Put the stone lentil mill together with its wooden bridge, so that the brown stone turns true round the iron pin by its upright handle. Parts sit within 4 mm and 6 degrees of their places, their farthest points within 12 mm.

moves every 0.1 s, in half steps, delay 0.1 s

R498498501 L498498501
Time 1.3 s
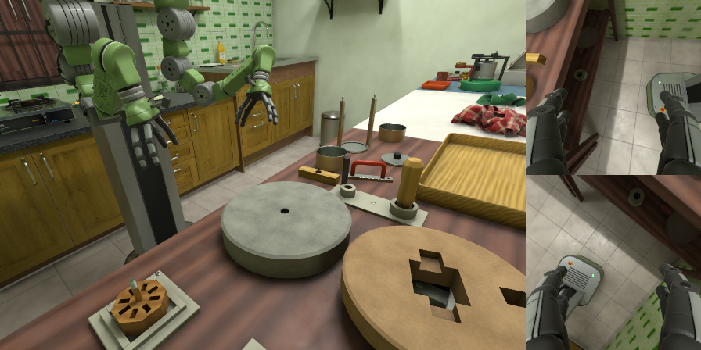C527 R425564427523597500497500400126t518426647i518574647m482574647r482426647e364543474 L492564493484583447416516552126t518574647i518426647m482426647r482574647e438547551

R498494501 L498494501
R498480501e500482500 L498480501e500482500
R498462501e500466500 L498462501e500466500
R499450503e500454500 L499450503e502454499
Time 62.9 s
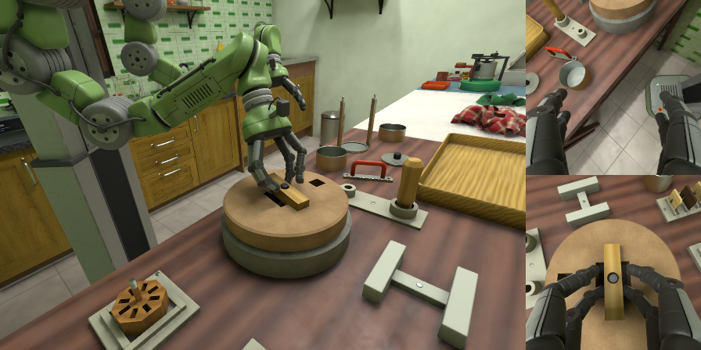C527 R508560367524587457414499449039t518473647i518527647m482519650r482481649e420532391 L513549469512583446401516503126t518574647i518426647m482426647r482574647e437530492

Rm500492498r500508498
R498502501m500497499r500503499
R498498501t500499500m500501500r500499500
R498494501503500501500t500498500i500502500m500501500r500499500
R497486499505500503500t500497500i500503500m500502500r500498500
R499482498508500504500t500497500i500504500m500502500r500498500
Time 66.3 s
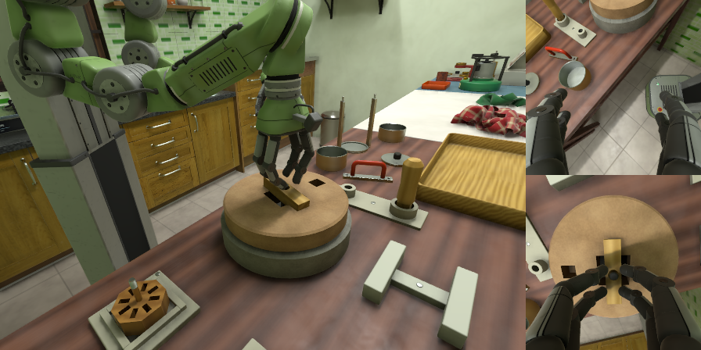C527 R509556365500600500415500448014t518487647i518516647m482514647r482483647e437516383 L513549469512583446401516503126t518574647i518426647m482426647r482574647e437530492

Rt500506500i500495500m500494500r500505500
Rt500506500i500495500m500494500r500505500
Rt500505500i500495500m500494500r500505500
Ri500494500r500505500
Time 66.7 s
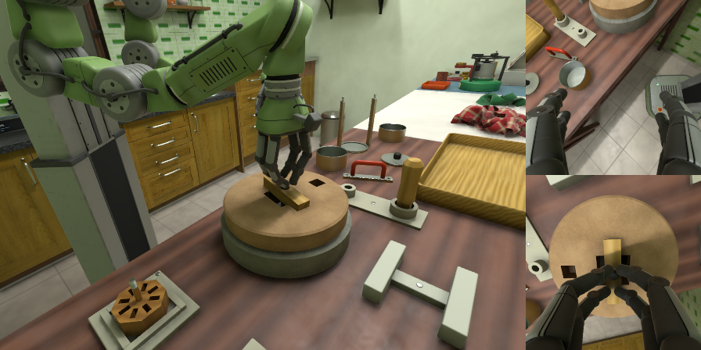C527 R509556365500600500415500448001t518494647i518511647m482508647r482489647e437516383 L513549469512583446401516503126t518574647i518426647m482426647r482574647e437530492

Ri500494500r500506500
R498500501t500502499i500498499m500498499r500502499
Rt500504498i500495497m500494497r500505498
R498502501m500495497
Rt500504498i500493497m500494497r500506497
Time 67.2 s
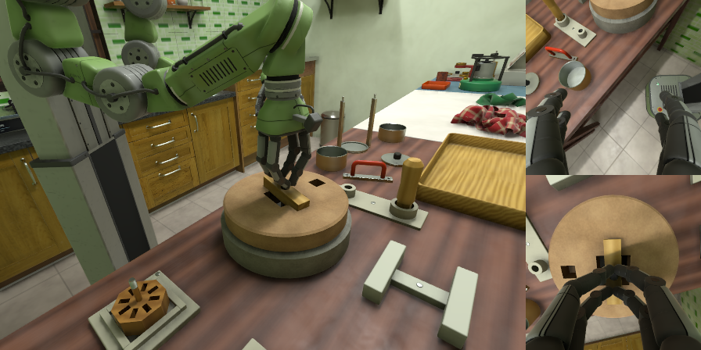C527 R509556365500600500415500448000t518495647i518508647m482505647r482492647e437516383 L513549469512583446401516503126t518574647i518426647m482426647r482574647e437530492

Rt500504498
R496502499i500494498r500506498
hold
R498502501
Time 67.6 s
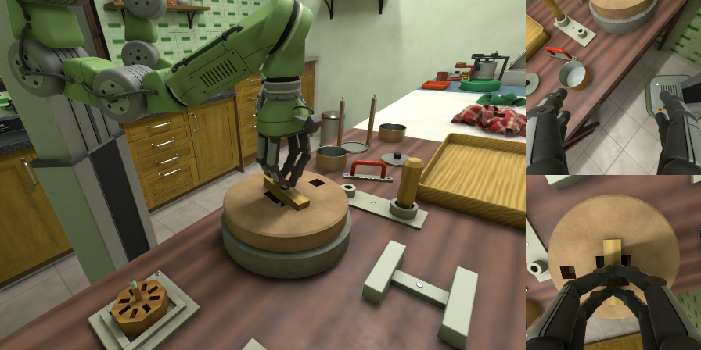C527 R508557365500600500415500448000t518496647i518508647m482505647r482492647e437517383 L513549469512583446401516503126t518574647i518426647m482426647r482574647e437530492

hold
R498502501r500505498
hold
R498502501i500495498
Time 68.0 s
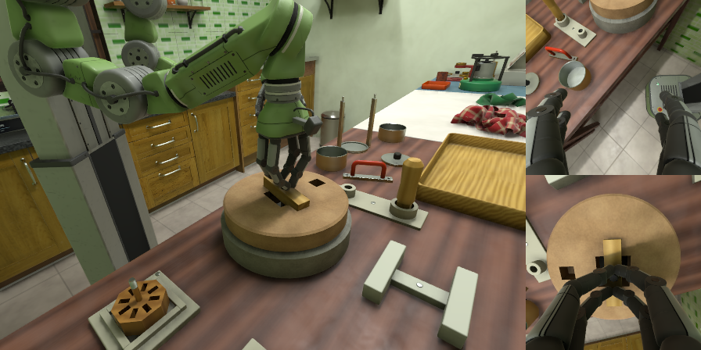C527 R508557365500600500415500448000t518496647i518508647m482505647r482492647e437517383 L513549469512583446401516503126t518574647i518426647m482426647r482574647e437530492

R498504501t500503499
R498506501
R497512499m500495498r500504498
R496520499t500503498
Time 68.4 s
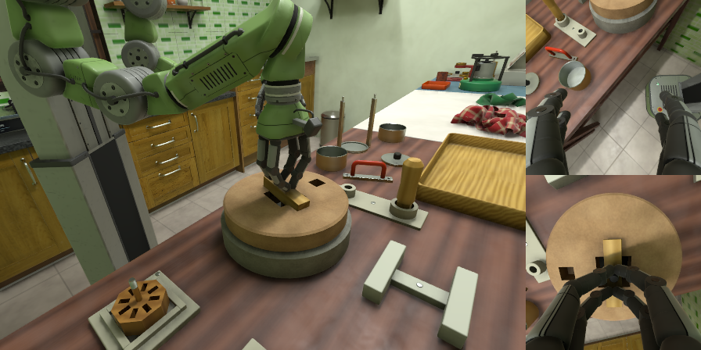C527 R509558365501600500415500448000t518496647i518508647m482505646r482492647e437517383 L513549469512583446401516503126t518574647i518426647m482426647r482574647e437530492

R496528499m500496498
R494534500
R491536499
R491538499i500496498m500497499r500503499
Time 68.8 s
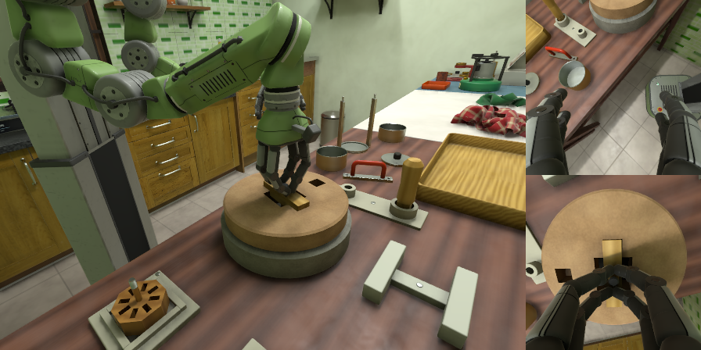C527 R508560365501600500415501448000t518495646i518507646m482504645r482492646e436519383 L513549470512583446401516503126t518574647i518426647m482426647r482574647e437530492

R491538499t500512494i500483492m500483492r500517492
R491540497t500522487i500470481m500470481r500530482
Rt500526483i500464475m500464475r500536476
R493540498
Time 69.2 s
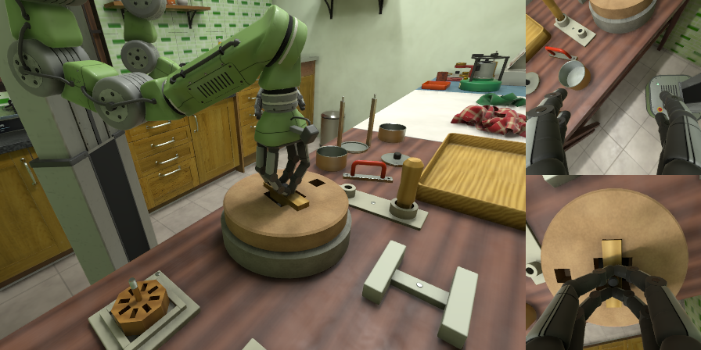C527 R508561365503600500415502447000t518497645i518506645m482503644r482493645e436520384 L513549470512583446401516503126t518574647i518426647m482426647r482574647e437530493

hold
Rt500525485
R491538497i500465477m500466477r500535478
R492534496t500512492i500478487m500480487r500522487
R493528498t500487501i500506500m500509500r500495500
R495512497t500471502i500527502m500531502r500474502
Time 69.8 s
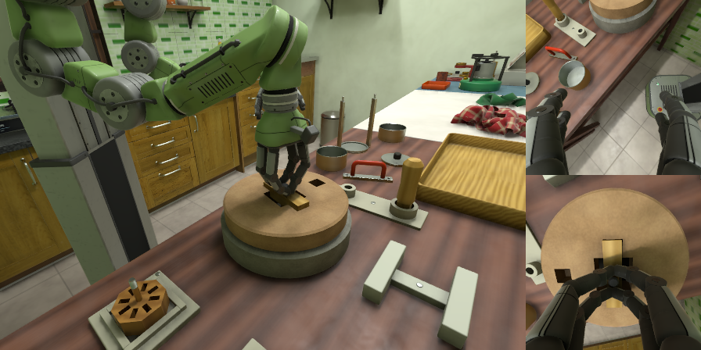C527 R508561365502600500415502448000t518497644i518506644m482502644r482493644e436520384 L513549470512583446401516503126t518574647i518426647m482426647r482574647e437530492

R501492497i500530503m500533503r500472503
R509460501501498502500t500471503i500530503m500531503r500470503
R520432502497494497500t500486501i500515501r500483501
R546432507493484492500t500495500i500505500m500506500r500495500
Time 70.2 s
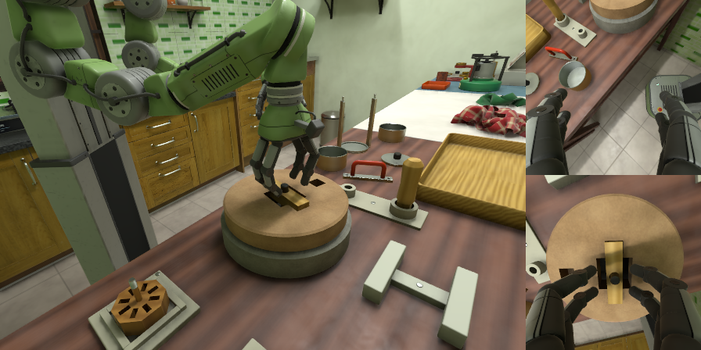C527 R510556365501600500415501447052t518466647i518534647m482534646r482465647e437518383 L514549469512583446401516503126t518574647i518426647m482426647r482574647e437530492

R575448512490476486500m500501500
R594464513487472485500i500499500m500499500r500502500
R600472513486472483500
R604478512488470481500
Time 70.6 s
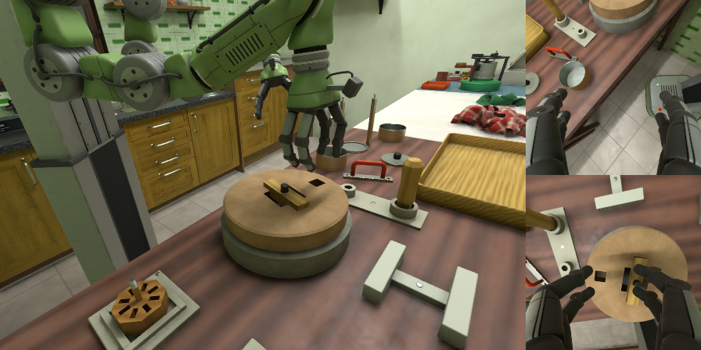C527 R526546367510599493426502433057t518464647i518537647m482537646r482463647e448512383 L513549469512583446401516503126t518574647i518426647m482426647r482574647e437530492

R602478512488468481500
R602480512486470481500
R600480513485470479500
R600484513487468479500
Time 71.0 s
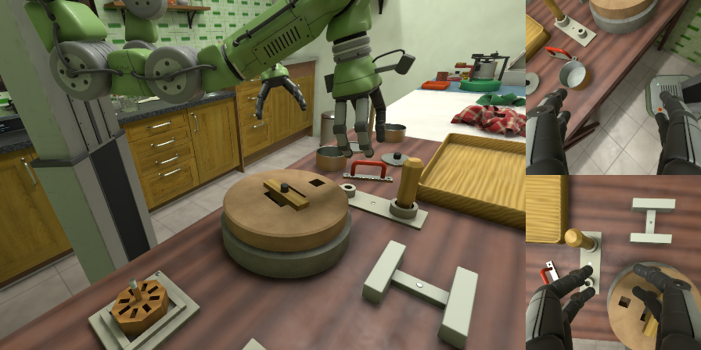C527 R549542369523596487443503418057t518464647i518536647m482537646r482464647e461509385 L514549469512583446401516503126t518574647i518426647m482426647r482574647e437530492

R600490513488468481500
R597500510488472481500
R586512509490474482500
R561524508493482485500
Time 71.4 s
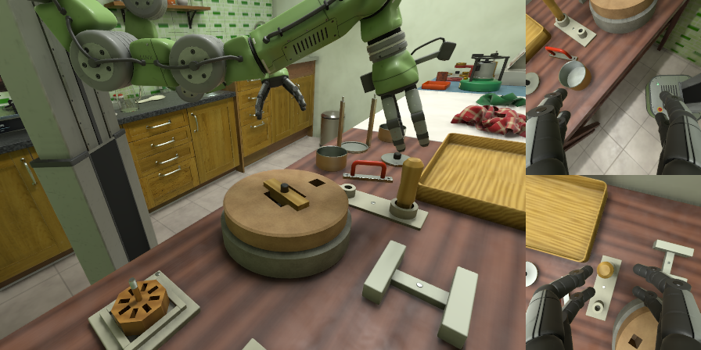C527 R571541371537592485462501408057t518464647i518536647m482537646r482464647e472505386 L513549469512583446401516503126t518574647i518426647m482426647r482574647e437530492

R533530505495490491500
R511526503498494494500
R500516500
hold
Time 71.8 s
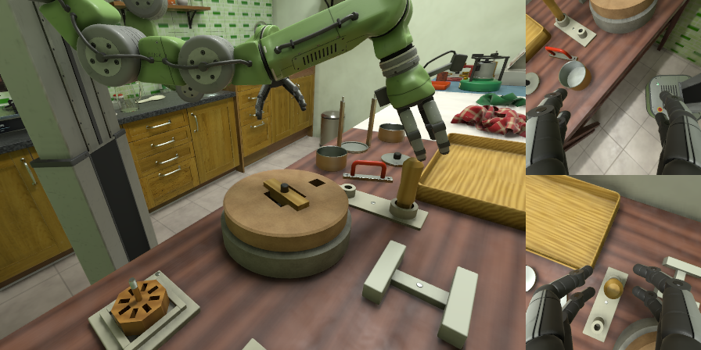C527 R578546372543589486469500405057t518464647i518536647m482537646r482464647e475506386 L514549469512583446401516503126t518574647i518426647m482426647r482574647e437530492

hold
hold
R498504501
R498510501
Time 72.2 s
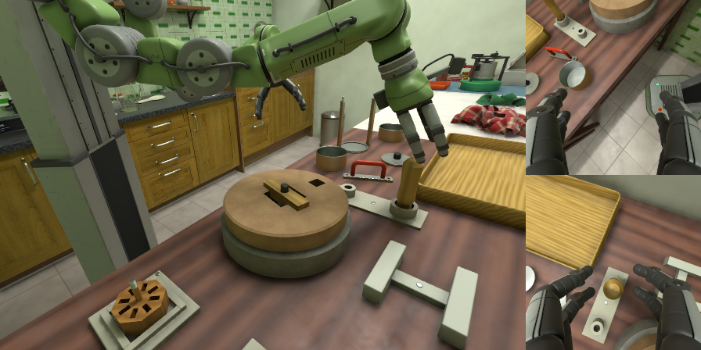C527 R578547372543589486469500405057t518464647i518536647m482537646r482464647e475507386 L513549469512583446401516503126t518574647i518426647m482426647r482574647e437530492

R498522501498502501500
R496532501
R496538501
R498536501
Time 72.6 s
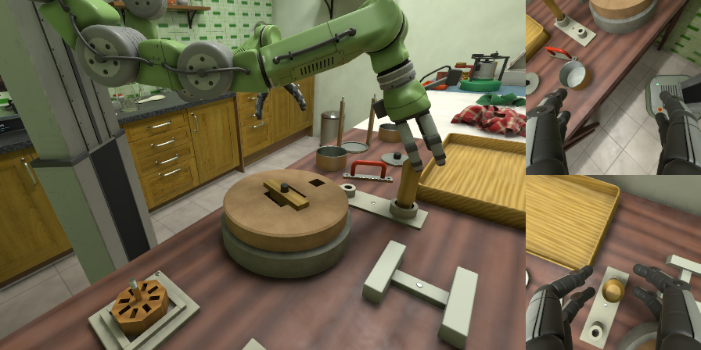C527 R578552372543589485468499405057t518464647i518536647m482537646r482464647e475508386 L513549469512583446401516503126t518574647i518426647m482426647r482574647e437530492

R498526501
R498514501
R496506499
hold
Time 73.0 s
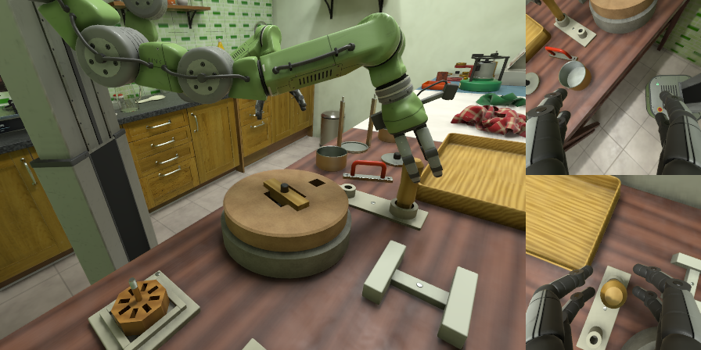C527 R578557373543589485468499405057t518464647i518536647m482537646r482464647e474510386 L514549469512583446401516503126t518574647i518426647m482426647r482574647e437530492

hold
hold
Rm500491500r500509500
Rm500492502r500509501
Rm500492502r500509501
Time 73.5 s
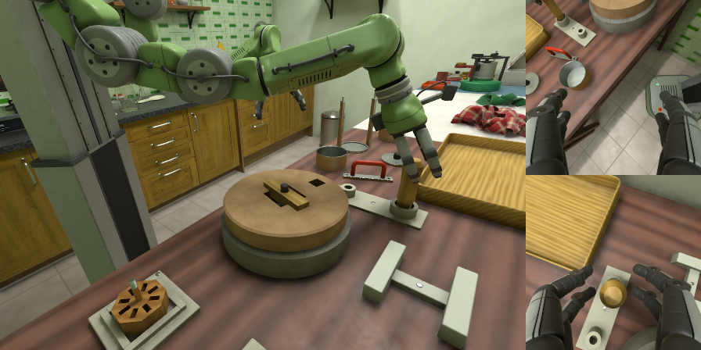C527 R578557372543589485468499405057t518464647i518536647m482533646r482467647e474510386 L513549469512583446401516503126t518574647i518426647m482426647r482574647e437530492

Rm500491501r500509501
Rm500489500r500510500
Rm500488499r500511499
Rm500488498r500512498
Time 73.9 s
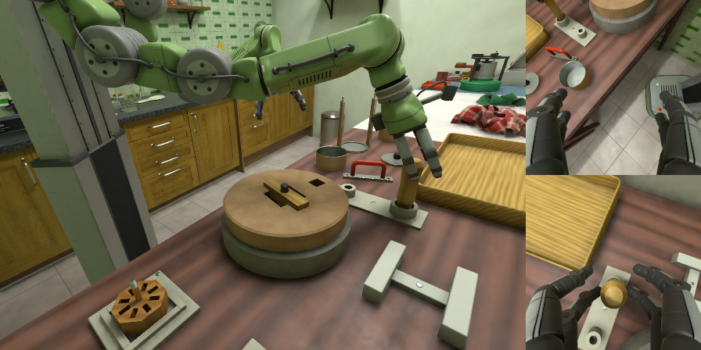C527 R578557372543589485468499405057t518464647i518536647m482525648r482476648e474510386 L513549469512583446401516503126t518574647i518426647m482426647r482574647e437530492

Rm500487497r500512498
hold
hold
R498494501r500512497
R498488501
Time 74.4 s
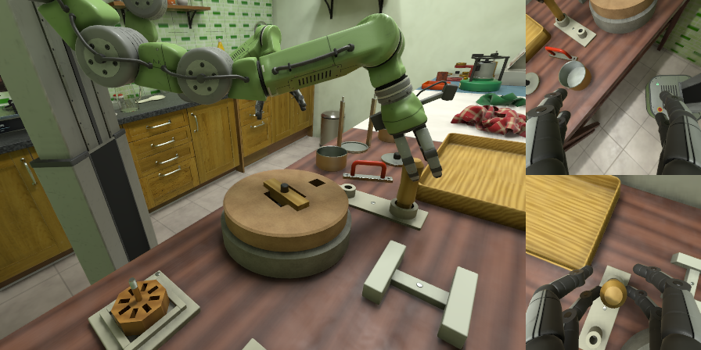C527 R578557372543589485468499405057t518464647i518536647m482523649r482476649e474510386 L513549469512583446401516503126t518574647i518426647m482426647r482574647e437530492

R498472501
R494454500
R481436500500502500500
R463428501500506500500
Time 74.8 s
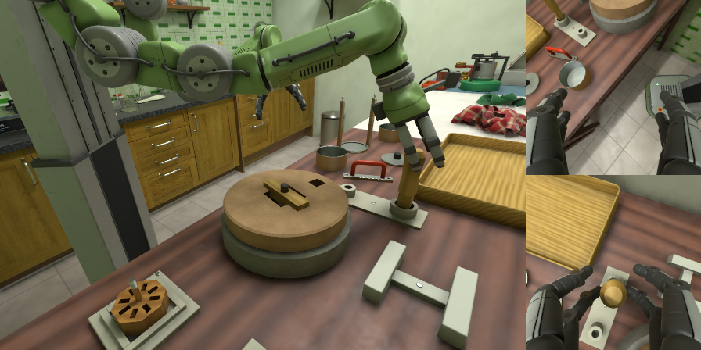C527 R577551373543589485468499405057t518464647i518536647m482523649r482476649e474509386 L514549469512583446401516503126t518574647i518426647m482426647r482574647e437530492

R436434503500512500500
R415446503500516500500
R403456503501518502500
R397462505501518502500
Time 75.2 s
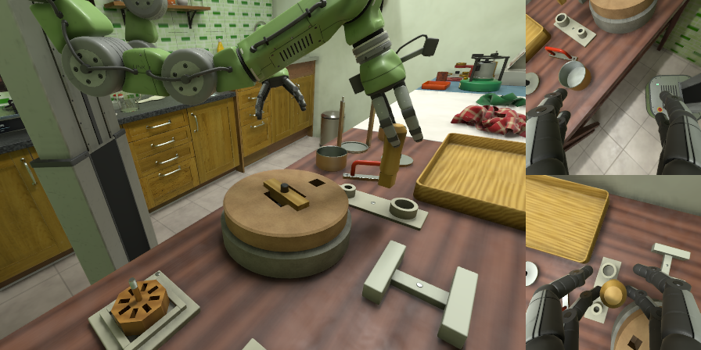C527 R563538373542589481460500408057t518464647i518536647m482523649r482476649e466511388 L513549469512583446401516503126t518574647i518426647m482426647r482574647e437530492

R397470505501518502500
R396476503499520503500
R403484503499518503500
R411494502501516502500
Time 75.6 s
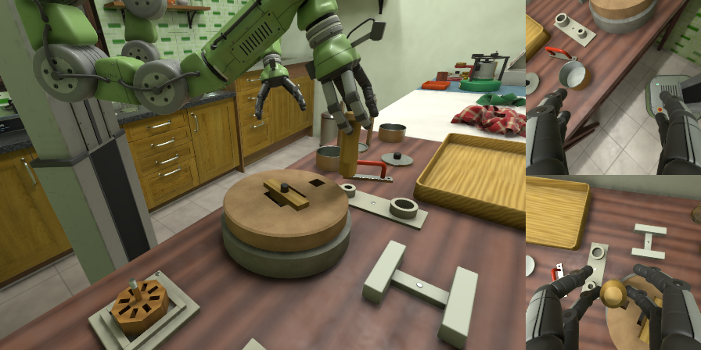C527 R542532373540588476448500415057t518464647i518536647m482523649r482476649e452515389 L513549469512583446401516503126t518574647i518426647m482426647r482574647e437530492

R434512502501512502500
R458524500499508503500
R481524500
R494514500501502502500
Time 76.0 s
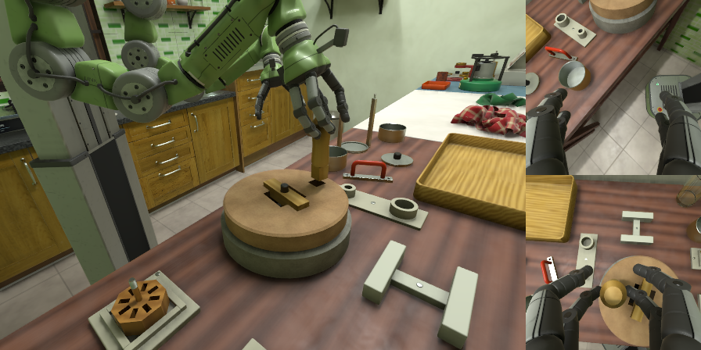C527 R530534374538589473442500419057t518464647i518536647m482523649r482476649e441519390 L513549469512583446401516503126t518574647i518426647m482426647r482574647e437530492

R498506501
hold
hold
hold
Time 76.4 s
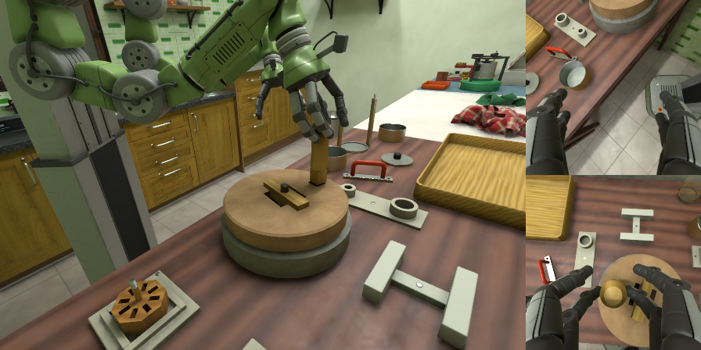C527 R530536374537589473441500419057t518464647i518536647m482523649r482476649e440519390 L514549469512583446401516503126t518574647i518426647m482426647r482574647e437530492

hold
hold
R498500501502500499500
R496504501
R494506502502502499500
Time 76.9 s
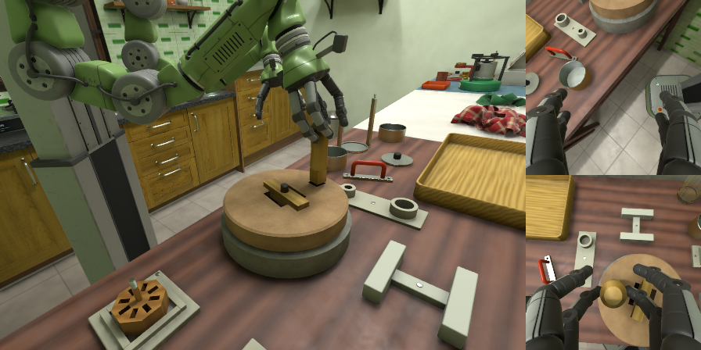C527 R530536374537589473442500419057t518464647i518536647m482523649r482476649e440520390 L513549469512583446401516503126t518574647i518426647m482426647r482574647e437530492

R496508501
R496510501502500499500
R498508501
hold
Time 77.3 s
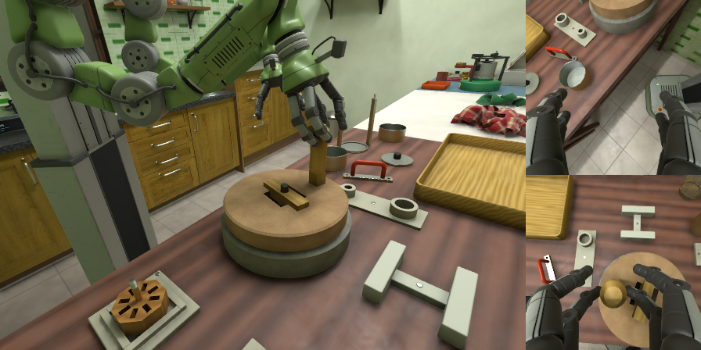C527 R529538374537589474441501419057t518464647i518536647m482523649r482476649e439521390 L513549469512583446401516503126t518574647i518426647m482426647r482574647e437530492

hold
Rm500491498r500509498
Rm500497499r500503499
Rt500499500i500501500m500501500r500499500
Rt500498500i500502500m500501500r500499500
Rt500497500i500503500m500502500r500498500
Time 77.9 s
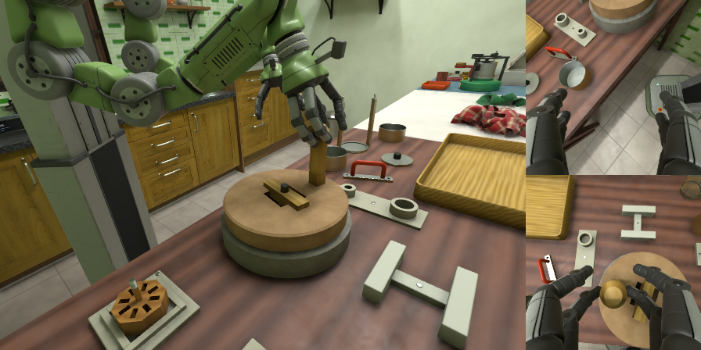C527 R529538374537589474441501419057t518464647i518536647m482524649r482475649e439521390 L513549469512583446401516503126t518574647i518426647m482426647r482574647e437530492

Rt500497500i500503500m500502500r500497500
Rt500495500i500505500m500506499r500494499
Rt500497500i500503500m500509499r500492499
Rt500499500i500501500m500511498r500489498
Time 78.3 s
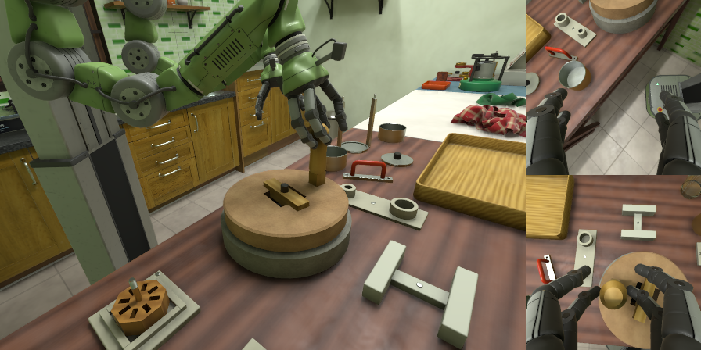C527 R529539374537589475441501419063t518460647i518539647m482527648r482472649e439521390 L513549469512583446401516503126t518574647i518426647m482426647r482574647e437530492

Rt500503500i500498500r500492499
Rt500504500i500496500m500504499
R497502499497500499500t500504500r500499499
R497506499497500497500
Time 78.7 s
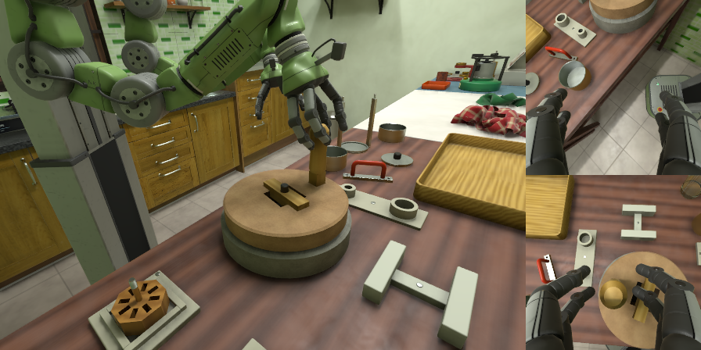C527 R529539374537589475441501419063t518461647i518540647m482537647r482463647e439521390 L513549469512583446401516503126t518574647i518426647m482426647r482574647e437530492

R497516499494500494500
R498524501491500490500
R498528501490500488500
R498526501490500488500
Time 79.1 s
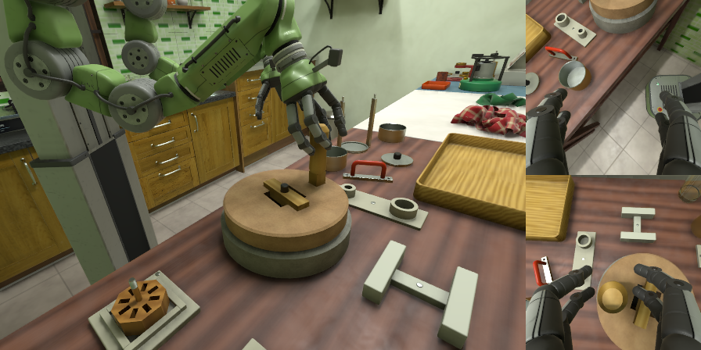C527 R530542374541587471441500419059t518463647i518537647m482537647r482463646e436524391 L513549469512583446401516503126t518574647i518426647m482426647r482574647e437530492

R498520501493500490500
R500510500
hold
R497500499
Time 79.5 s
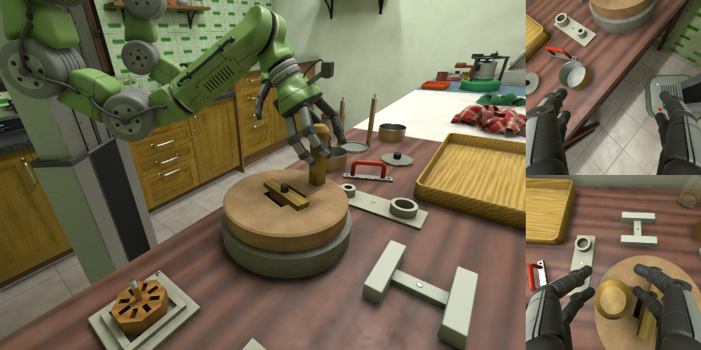C527 R530546374546582466441500419059t518463647i518537647m482537647r482463646e432529391 L513549469512583446401516503126t518574647i518426647m482426647r482574647e437530492

hold
hold
R501500497t500499500i500501500m500501500r500499500
R506500494
R517500486
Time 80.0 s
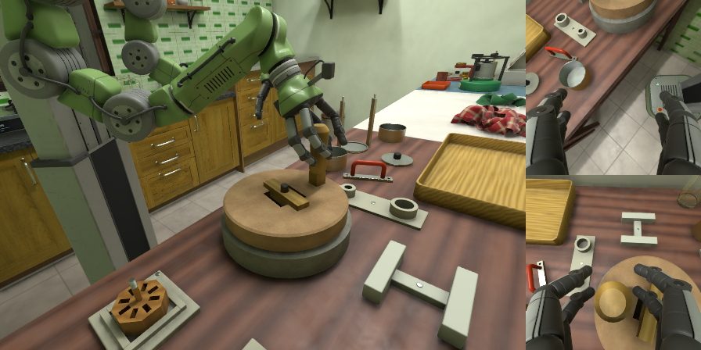C527 R530546373546582466441500419059t518463647i518538647m482537647r482463646e432529391 L513549469512583446401516503126t518574647i518426647m482426647r482574647e437530492

R527502479499500498500
R535504472
R541504469
R532512473
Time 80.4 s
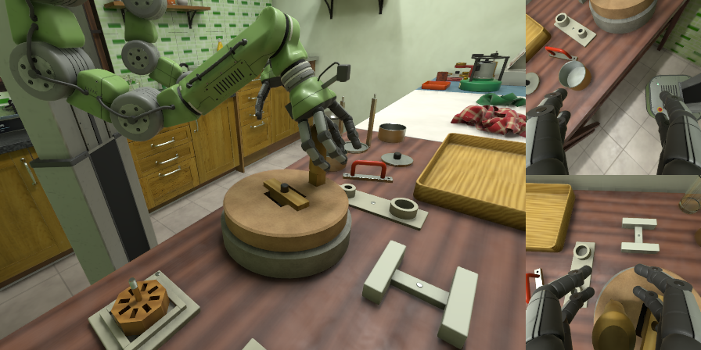C527 R537547369546582466441500419060t518462647i518538647m482538647r482462646e437528390 L513549469512583446401516503126t518574647i518426647m482426647r482574647e437530492

R520520483
R508522491
R501520497
R496526499
